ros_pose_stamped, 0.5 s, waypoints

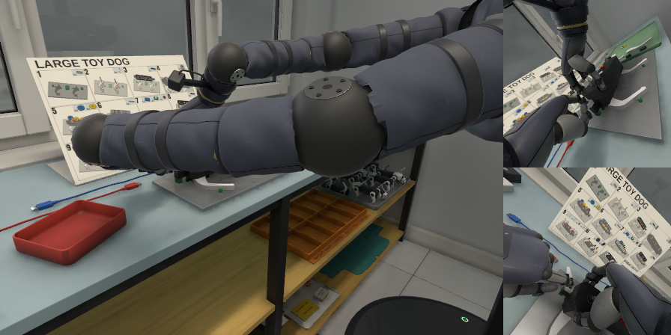R 656 74 795, 0 0 -100, 90 -43 0, 51, tips 15 12 125, 24 79 125, 7 79 125, -10 40 61, -21 40 55. L 680 164 759, 10 -39 -92, -23 89 -40, 0, tips 33 -78 94, 29 -110 121, 6 -40 64, -10 -38 59, -22 -37 55. Base. Camera 337 670 1024, 27 -89 -37, -96 -29 2
right_pose: {position: {x: 0.6556, y: 0.0742, z: 0.7946}, orientation: {x: 0.846, y: 0.534, z: -0.001, w: 0.001}}
right_gripper: {position: 0.0513}
right_thumb: {thumb_x: 0.0147, thumb_y: 0.0122, thumb_z: 0.1247}
right_index: {index_x: 0.0238, index_y: 0.0785, index_z: 0.1253}
right_middle: {middle_x: 0.0066, middle_y: 0.0786, middle_z: 0.1252}
right_ring: {ring_x: -0.0097, ring_y: 0.0402, ring_z: 0.0608}
right_little: {little_x: -0.0207, little_y: 0.0403, little_z: 0.0548}
left_pose: {position: {x: 0.6795, y: 0.1638, z: 0.7594}, orientation: {x: -0.124, y: 0.971, z: -0.202, w: 0.023}}
left_gripper: {position: 0.0000}
left_thumb: {thumb_x: 0.0326, thumb_y: -0.0783, thumb_z: 0.0940}
left_index: {index_x: 0.0292, index_y: -0.1105, index_z: 0.1214}
left_middle: {middle_x: 0.0057, middle_y: -0.0400, middle_z: 0.0640}
left_ring: {ring_x: -0.0100, ring_y: -0.0379, ring_z: 0.0587}
left_little: {little_x: -0.0220, little_y: -0.0373, little_z: 0.0546}
base: {forward: 0.0000, left: 0.0000, turn_left: 0.000}

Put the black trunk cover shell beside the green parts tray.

right_pose: {position: {x: 0.6569, y: 0.0735, z: 0.8295}, orientation: {x: 0.843, y: 0.539, z: 0.000, w: 0.003}}
right_gripper: {position: 0.0380}
right_thumb: {thumb_x: 0.0157, thumb_y: 0.0268, thumb_z: 0.1225}
right_index: {index_x: 0.0229, index_y: 0.0693, index_z: 0.1242}
right_middle: {middle_x: 0.0063, middle_y: 0.0705, middle_z: 0.1233}
right_ring: {ring_x: -0.0097, ring_y: 0.0411, ring_z: 0.0569}
right_little: {little_x: -0.0211, little_y: 0.0411, little_z: 0.0514}
left_pose: {position: {x: 0.6786, y: 0.1639, z: 0.7530}, orientation: {x: -0.123, y: 0.974, z: -0.186, w: 0.023}}
left_thumb: {thumb_x: 0.0331, thumb_y: -0.0785, thumb_z: 0.0946}
left_index: {index_x: 0.0280, index_y: -0.0985, index_z: 0.1252}
left_middle: {middle_x: 0.0058, middle_y: -0.0403, middle_z: 0.0648}
left_ring: {ring_x: -0.0100, ring_y: -0.0379, ring_z: 0.0586}
left_little: {little_x: -0.0216, little_y: -0.0379, little_z: 0.0548}
base: {forward: 0.0000, left: 0.0000, turn_left: -0.001}
